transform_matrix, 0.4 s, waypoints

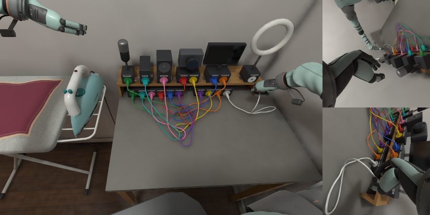R 422 -610 113, 21 -43 -88, 66 73 -19, 0, tips 15 30 90, 16 44 92, 6 38 53. L 637 46 381, 53 -66 -53, 78 63 0, 20, tips 13 -23 105, 18 -55 105, 4 -56 105. Base. Head -19 46. Camera 122 -28 604, 57 -22 -79, -32 -95 3
right matrix: -0.720 0.660 0.212 0.422 0.540 0.726 -0.426 -0.610 -0.436 -0.193 -0.879 0.113; gripper: 0.000; thumb: 0.015 0.030 0.090; index: 0.016 0.044 0.092; middle: 0.006 0.038 0.053
left matrix: -0.334 0.779 0.531 0.637 0.417 0.627 -0.658 0.046 -0.846 0.002 -0.534 0.381; gripper: 0.020; thumb: 0.013 -0.023 0.105; index: 0.018 -0.055 0.105; middle: 0.004 -0.056 0.105
base: 0.000 0.000 0.000
head: -0.332 0.811

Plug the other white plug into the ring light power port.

right matrix: -0.844 0.444 0.300 0.451 0.321 0.868 -0.379 -0.620 -0.429 -0.224 -0.875 0.110; thumb: 0.016 0.036 0.087; index: 0.017 0.038 0.089
left matrix: -0.334 0.779 0.531 0.637 0.416 0.627 -0.659 0.046 -0.846 0.001 -0.534 0.380; index: 0.018 -0.056 0.106
